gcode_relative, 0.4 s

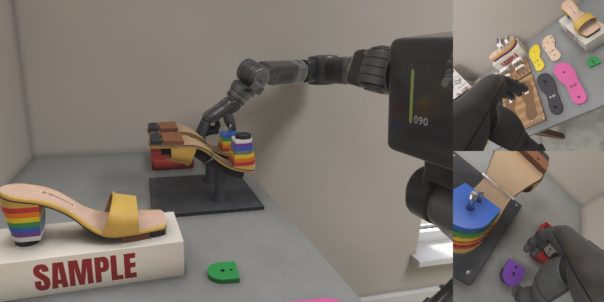R 388 -444 72, 0 0 -100, 99 -11 -1, 55, tips 15 12 125, 24 82 125, 7 82 126, -10 40 66, -22 39 60. L 324 263 317, 0 0 -100, -100 0 0, 96, tips 15 12 123, 21 -106 124, 4 -106 125, -13 -107 122, -28 -104 102. Base. Camera 708 534 343, -32 -91 -27, -94 33 1

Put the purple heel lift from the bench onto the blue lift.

T1 G91 G1 X-0.7 Y-1.1 Z-12.9 A0.0 B0.0 C0.0 S55.5
